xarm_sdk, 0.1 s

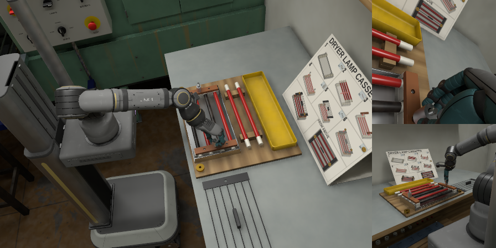R 488 -164 88, 0 0 -100, 83 -56 0, 13, tips 12 26 104, 20 52 106, 5 51 105. Base. Camera 460 -816 1009, -6 63 -78, 99 -8 -13
arm.set_servo_cartesian([487.9, -164.5, 88.0, -180.0, 0.0, 56.0])
arm.set_gripper_position(137)
arm.move_thumb(12.4, 25.9, 104.1)
arm.move_index(20.1, 51.7, 105.9)
arm.move_middle(5.1, 51.3, 104.8)
base.move(0.0, 0.0, 0.0)

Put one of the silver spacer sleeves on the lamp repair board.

arm.set_servo_cartesian([488.1, -165.9, 123.3, -180.0, 0.0, 55.7])
arm.set_gripper_position(0)
arm.move_thumb(13.5, 33.0, 102.3)
arm.move_index(19.4, 46.7, 104.2)
arm.move_middle(5.0, 48.7, 103.7)
base.move(0.2, -0.1, 0.0)
